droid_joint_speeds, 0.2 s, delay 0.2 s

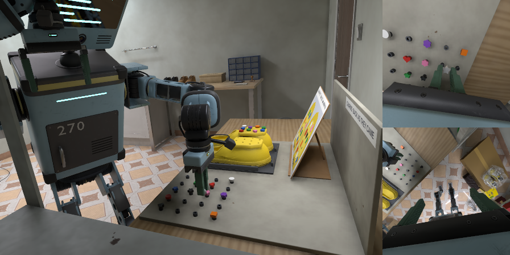R joints 139 26 -72 95 -63 114 -101, 419 -107 407, 0 0 -100, 0 -100 0, 110. L joints 104 25 -83 75 -100 89 -103, 595 154 76, 1 -1 -100, 48 -88 2, 19. Torso joints 426. Base. Camera 1091 -239 440, -77 58 -28, 62 78 -10

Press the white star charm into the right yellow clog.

[0.00, 0.00, 0.00, 0.00, 0.00, 0.00, 0.00, 0.00, 0.06, 0.56, 0.07, 0.33, 0.07, 0.11, -0.24, 1.00, 0.000, 0.000, 0.000, 0.00]
